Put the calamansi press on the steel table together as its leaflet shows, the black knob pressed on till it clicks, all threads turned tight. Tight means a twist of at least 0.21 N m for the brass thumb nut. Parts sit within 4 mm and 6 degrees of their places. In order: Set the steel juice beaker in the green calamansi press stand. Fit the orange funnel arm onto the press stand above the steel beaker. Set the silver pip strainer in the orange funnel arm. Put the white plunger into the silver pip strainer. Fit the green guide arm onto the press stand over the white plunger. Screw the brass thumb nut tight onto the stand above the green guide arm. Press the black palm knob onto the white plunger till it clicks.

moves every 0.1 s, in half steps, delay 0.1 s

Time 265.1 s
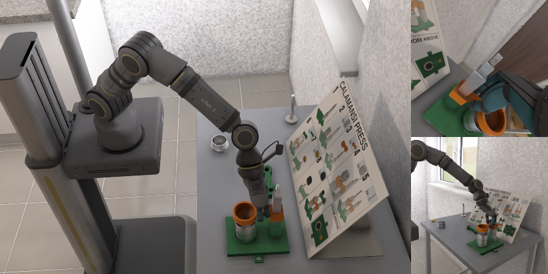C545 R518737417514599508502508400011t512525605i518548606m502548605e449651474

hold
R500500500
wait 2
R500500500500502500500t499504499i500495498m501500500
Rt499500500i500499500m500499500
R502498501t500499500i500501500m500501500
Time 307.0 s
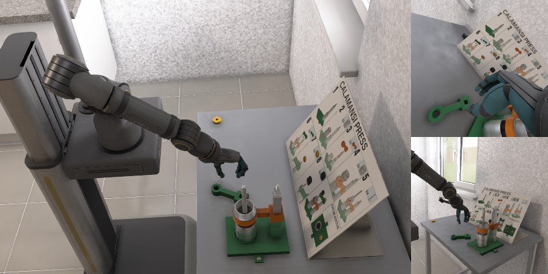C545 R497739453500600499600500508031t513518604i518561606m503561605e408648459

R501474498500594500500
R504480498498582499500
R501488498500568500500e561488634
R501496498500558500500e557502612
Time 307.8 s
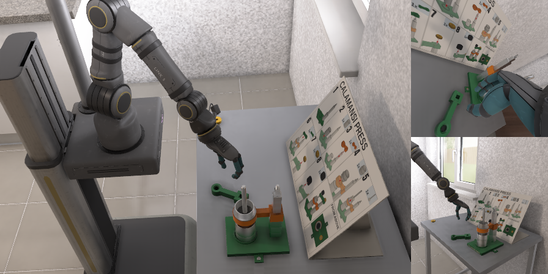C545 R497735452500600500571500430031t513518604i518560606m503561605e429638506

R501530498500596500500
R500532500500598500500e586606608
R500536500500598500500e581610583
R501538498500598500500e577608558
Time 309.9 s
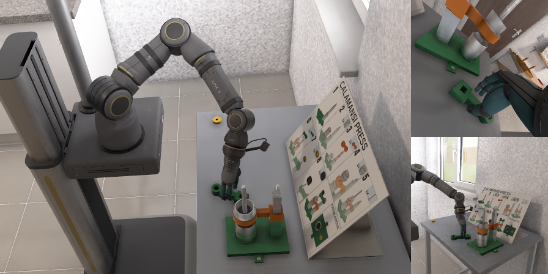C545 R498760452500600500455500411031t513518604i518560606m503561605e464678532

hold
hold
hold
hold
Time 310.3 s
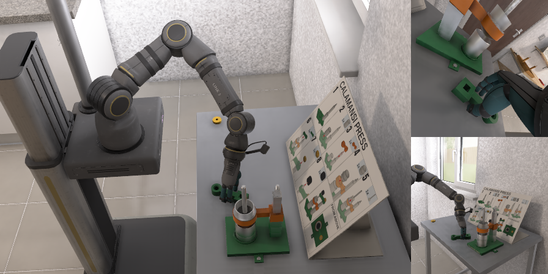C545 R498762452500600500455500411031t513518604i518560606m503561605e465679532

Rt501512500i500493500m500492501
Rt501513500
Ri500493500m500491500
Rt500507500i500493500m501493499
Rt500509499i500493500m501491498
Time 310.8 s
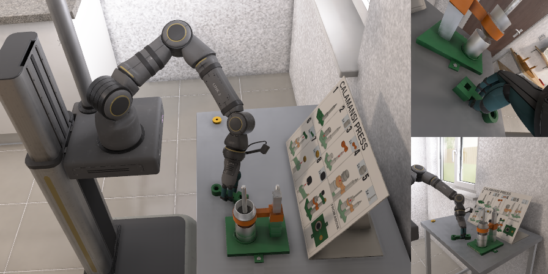C545 R498762452500600500455500411014t514528605i518554606m503554606e465679532

Rt500512497i500493499m501489497
Rt500515496i500492499m500488496
R500502500t500518494i500491498
hold
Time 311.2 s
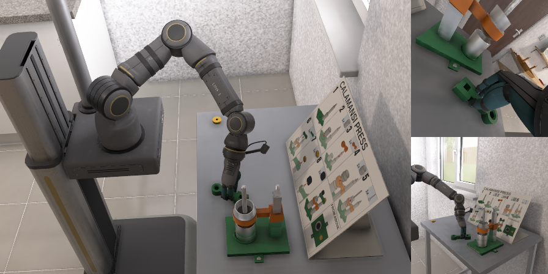C545 R498762452500600500455500411011t514527606i518551607m503551607e465679532

Rt499518494
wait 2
R503474500500498500500
R508444499500496500500
R533406499500492500500
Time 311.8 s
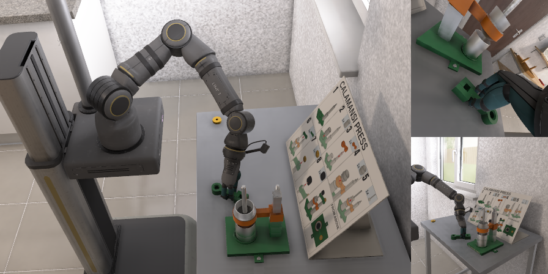C545 R498761452500600500455500410011t513527606i519551607m503550607e465679532

R556378496500488500500
R580360490500478500500
R591352480500468500500
R591350468500458500500
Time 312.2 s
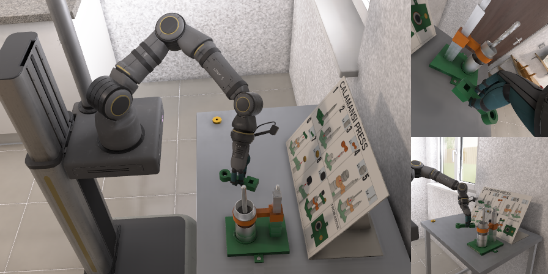C545 R507743451501600500463501407011t513527606i519551607m503550607e462673531

R587350454500452500500
R573350436498450499500e496440428
R556350416498452499500
R530356397498458499500
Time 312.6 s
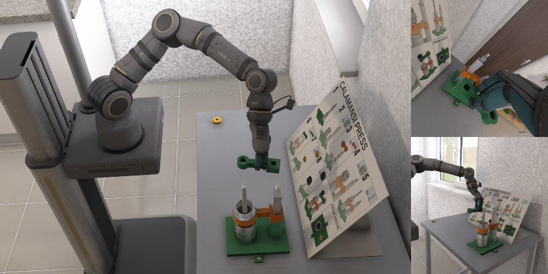C545 R520719444500600501487501401011t513527606i519551607m503550607e462665523

R508370383498468499500
R484404381498478499500
R469444386
R470488416
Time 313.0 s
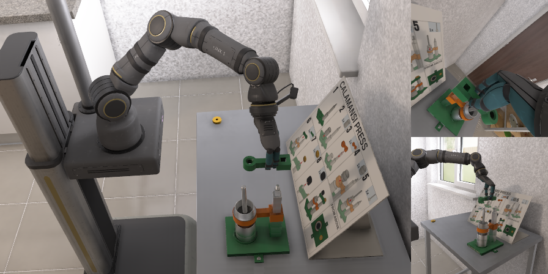C545 R522701427500600500504500400011t513527606i519551607m503550607e461658509

R478520449500496500500
R488528477500498500500
hold
hold
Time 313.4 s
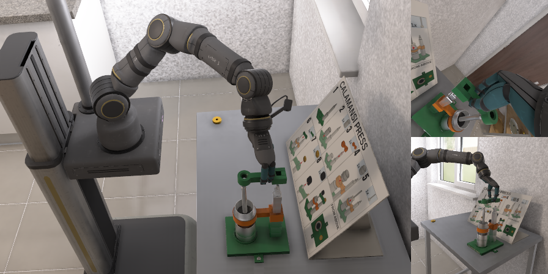C545 R518702419500600500506500400011t513527606i519551607m503550607e462657503

hold
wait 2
R500502500498500499500
R498506499497502497500
R498510499495502496500
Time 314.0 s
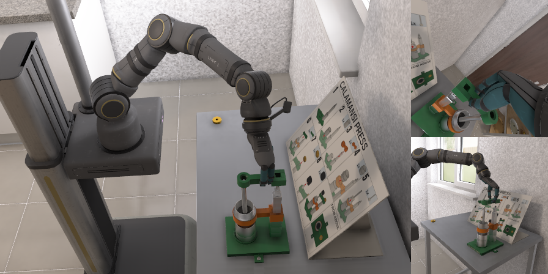C545 R518703418501600500506500400011t513527606i519551607m503550607e462657503

R498512499
R500514500
R500514500
R500514500
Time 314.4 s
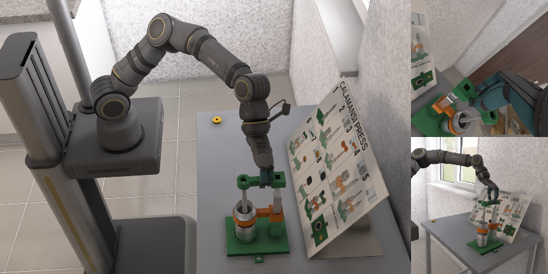C545 R518705418502600498505498400011t513527606i519551607m503550607e462657505

R500514500
R500514500
R502514501
R503514500
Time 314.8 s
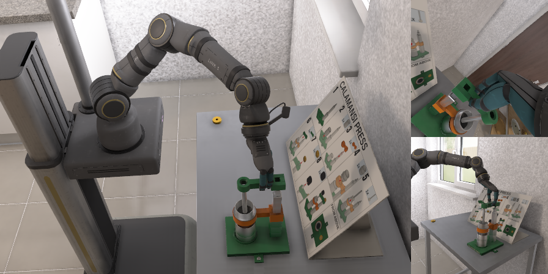C545 R518707418502600498505498400011t513527606i519551607m503550607e462658505

R503514500
R501514498
R500514500
R500514500
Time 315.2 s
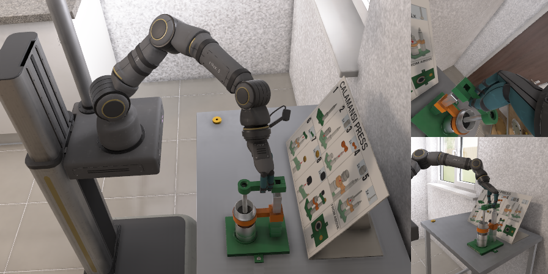C545 R518710418502600498505498400011t513527606i519551607m503550607e463659505

R500516500
R500514500
R500514500
R501500498
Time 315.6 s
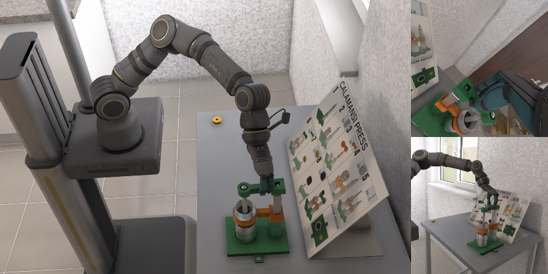C545 R518712418502600498505498400011t513527606i519551607m503550607e463659506

R503498500
hold
R500494500
hold
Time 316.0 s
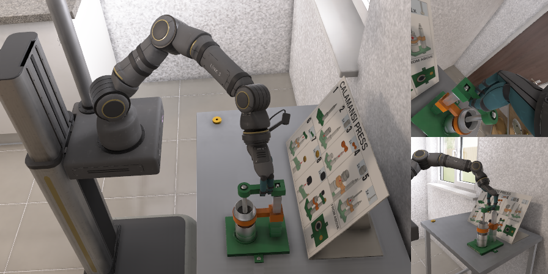C545 R518712418502600498505498400011t513527606i519551607m503550607e464659506

hold
hold
R500494500
R500490500
hold
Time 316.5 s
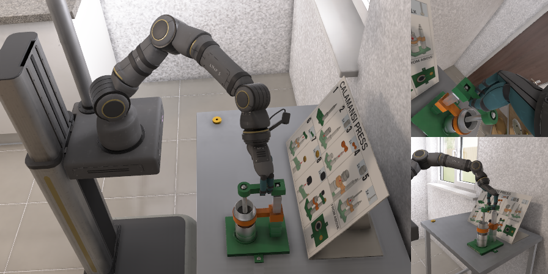C545 R518712418502600498505498400011t513527606i519551607m503550607e463659506

R500492500
hold
hold
hold
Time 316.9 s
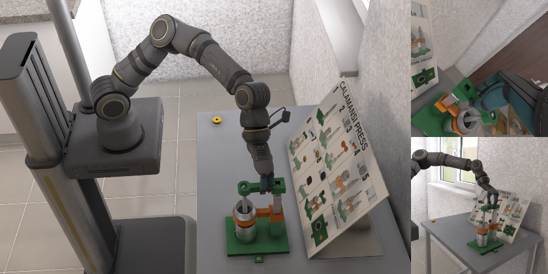C545 R518711418502600498505498400011t513527606i519551607m503550607e463659506

R501498498500502503500
R501498498499502504500
hold
hold
hold
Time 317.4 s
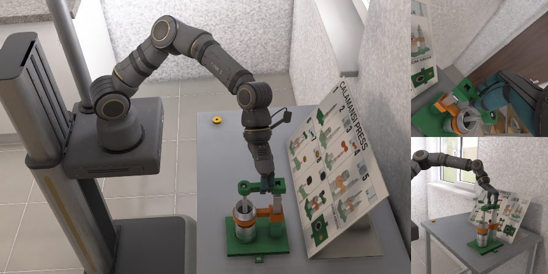C545 R518711418501600498505498400011t513527606i519551607m503550607e464660506

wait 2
R500502500
R500506500
R500510500
R500512500
R500512500
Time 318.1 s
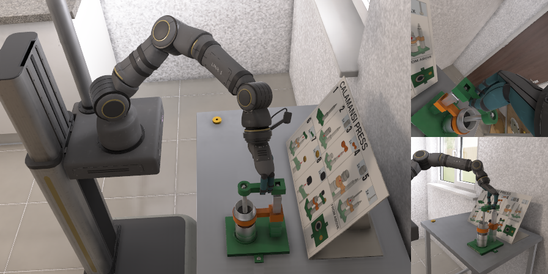C545 R518711418500600497505497400011t513527606i519551607m503550607e464660506

R500514500
R500514500
R500514500
R500512500
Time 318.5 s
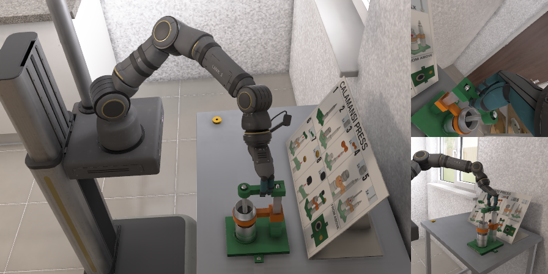C545 R518713418500600497505497400011t513527606i519551607m503550607e464660506

R500512500
R500510500
hold
hold
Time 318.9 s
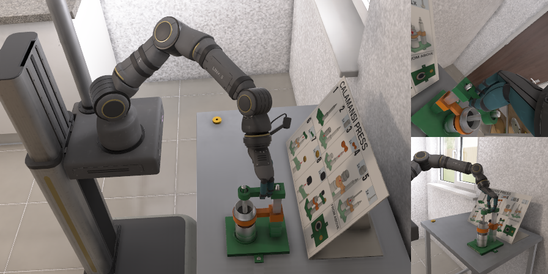C545 R518716418500600497505497400011t513527606i519551607m503550607e465661506

hold
R500502500t498503499i500494499m501492497
R500500500500502500500t499501500i500498500m500497499
Rt500499500i500501500m500501500
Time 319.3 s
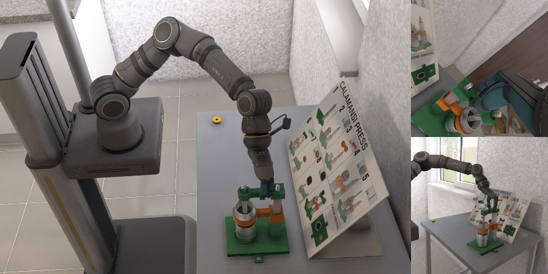C545 R518716418500600497505497400011t513527606i519551607m503550607e465661506

R502496501500500500500m500502500
R500482500t500499500i500502500m500502500
R501466498t500498499i500503499m500502499
R501454498t500496499i500507499m500504499
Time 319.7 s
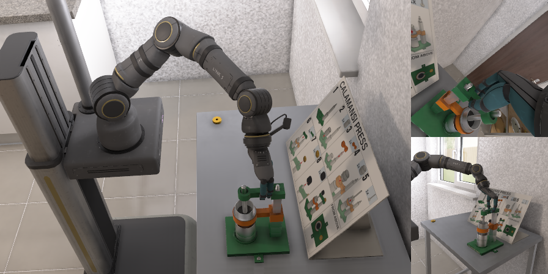C545 R518716418500600497504497400015t513525606i519553607m503553607e465661506

R501450498t500493499i499510498m500508499
R500462500t500492499m501509499
Rt500495499i499504499m501506499
Rt500498500
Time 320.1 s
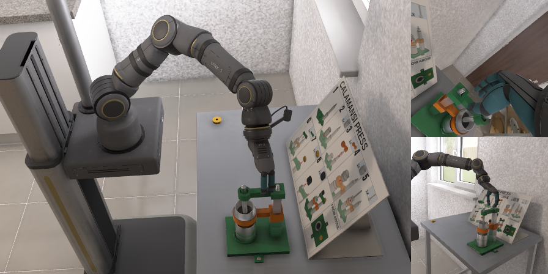C545 R518709418501600497504497400029t513519605i518561605m503560606e464659506

Ri500499500
hold
Rm500499500
hold
Rt500497500i499504501m500496498
Rt500489501i498513502m500485489
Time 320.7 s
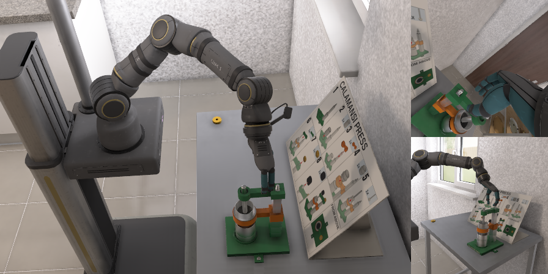C545 R518707418501600497504497400033t513517605i518562605m504561605e463659506

Rt500480500i497520500m501479476
Rt500477499i496520498m502480464
Rt500483498i497515497
Rt500491498m500499485
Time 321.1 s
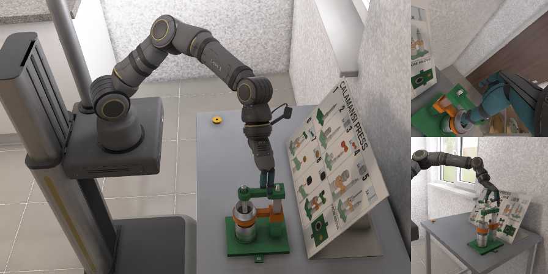C545 R518707418501600497504497400053t513495605i514584605m505537574e463659506

Rm500500493
Rm500500496
R500496503t500502501i499497501
R507486522500498500500t500508501i499492501
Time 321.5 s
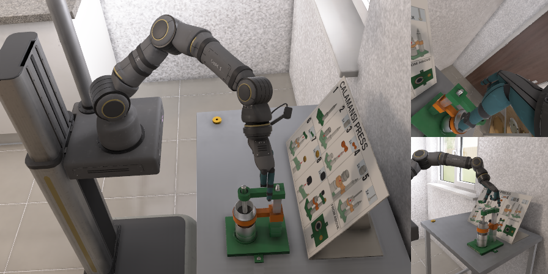C545 R518707418501600497504497400061t512490603i513589604m505537563e464659506

R514476549t500512501i500488501
R523486596500494500500t500511500i500488500
R525506637502492501500t500509500i500488500
R521530669502488501500i500489500
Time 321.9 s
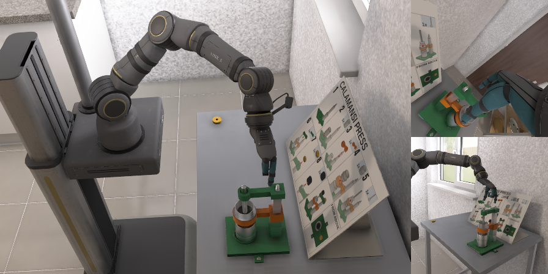C545 R520705427501600497506497400041t513502606i513575605m505537563e462658509

R514548681502486501500t500504498i500495500e443498606
R501560683502482501500t500508500i500496500e431500602
R491570682502478501500t500503500i500495500m500500499e424500595
R480576680502472501500t501512499i502485498m500500498e416504589
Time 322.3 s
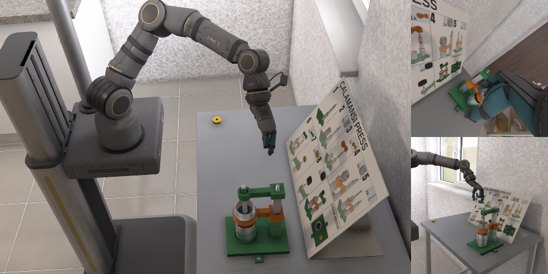C545 R522712455501600498514498401030t513509605i512566605m505537563e454658526

R471578678502470501500t500503500i500499500m500499500
R459580673503468503500t500507499i500497499m500499500
R452582670503468503500t500499500i499507501m500500501
R440584665503468503500
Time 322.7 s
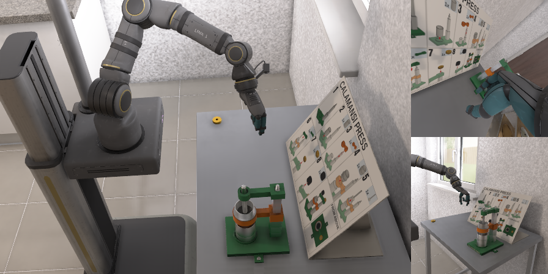C545 R518725483501600498530498405020t513516604i513560605m505536562e440659539

R433586661503472503500
R423586658503476503500
R415586651502480501500
R407586645502484501500
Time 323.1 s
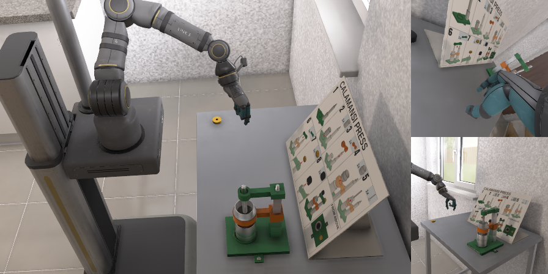C545 R507738509500600499544499410024t513514604i513565606m505536562e424662548

R402582632502488501500
R413572604502492501500
R431558578502494501500
R457538544
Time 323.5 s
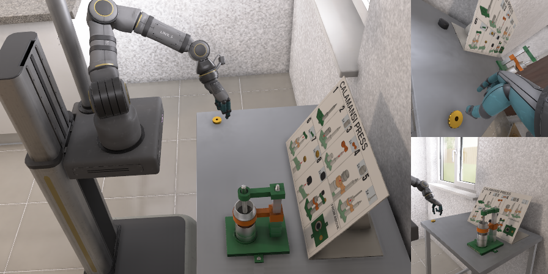C545 R493751529500600499550499413024t513514604i513565606m505536562e408668553

hold
hold
hold
hold
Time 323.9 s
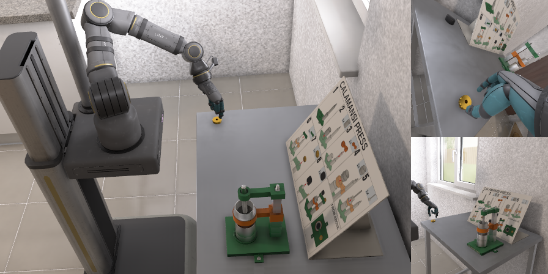C545 R488754533500600500551500414024t513514604i513565606m505536562e403670553

R501516498
R501530498
R501542498
R501544498
R501538498
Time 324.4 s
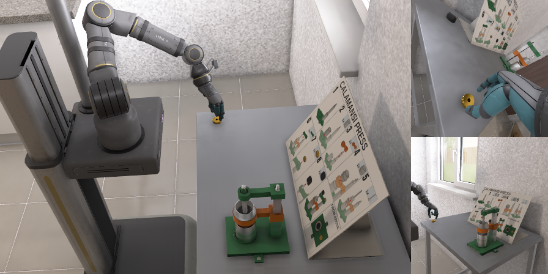C545 R488758533500600500551500414024t513514604i513565606m505536562e405672554

R501528498
R501516498
hold
hold
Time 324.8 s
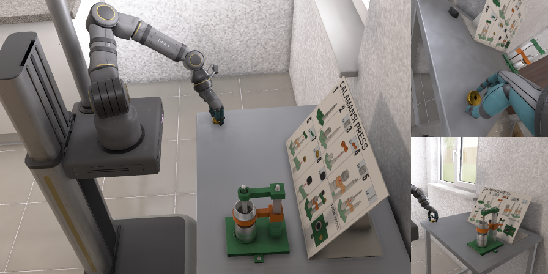C545 R488763533500600500551500414024t513514604i513565606m505536562e406675556

hold
R501500498t500503501i500497500
Rt500505501i500494500
Rt500505500i500494500
Rt500506500i500494500
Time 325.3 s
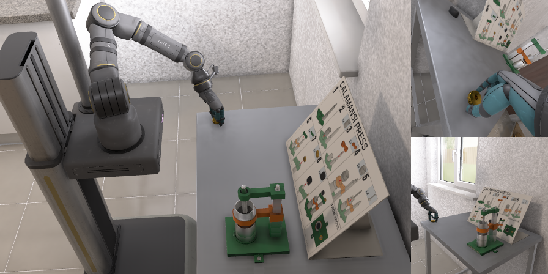C545 R488763533500600500551500414021t513516605i513562606m505536562e406675556

Rt500506500i500498500
Rt500504499i501495499
Rt500507498i501491498m500500498
Rt501510497i502487497m500500497
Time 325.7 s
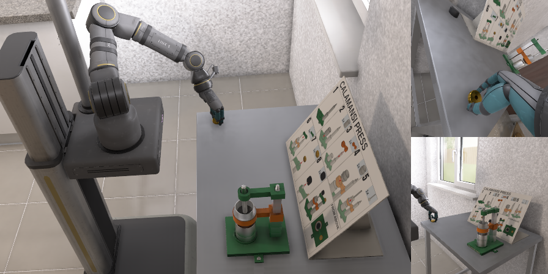C545 R488763533500600500551500414016t513520605i513560606m505536562e406675556

R501496498t501511497
R501472498t501512497i501488497m500500497
R502442494500498500500
R508404478500494500500m500500497
